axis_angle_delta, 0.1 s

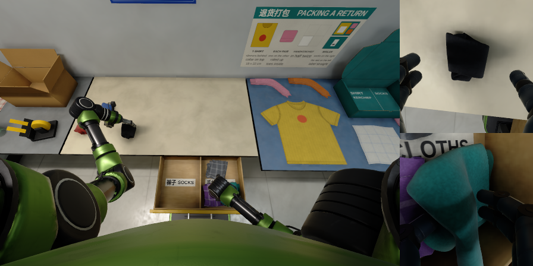R 211 -162 721, 0 -60 -80, 0 -80 60, 28, tips 0 -24 145, 12 21 146, -12 22 146. L 547 431 908, 24 6 -97, 0 -100 -6, 110, tips 0 64 146, 12 -63 147, -12 -63 146. Base. Head 0 62. Camera 96 1 1665, 47 0 -88, 0 -100 0

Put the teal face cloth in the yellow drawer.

right position: 0.0 -0.3 0.3; rotation: 1.00 0.03 -0.01 1.5; gripper: 4.9; thumb: 0.0 -0.9 0.0; index: 0.0 1.1 0.0; middle: 0.0 1.0 0.0
left position: 0.0 0.0 0.0; gripper: 11.0; thumb: 0.0 0.0 0.0; index: 0.0 -0.1 0.0; middle: 0.0 0.0 0.1
base: 0.0 0.0 0.0
head: 0.2 0.0
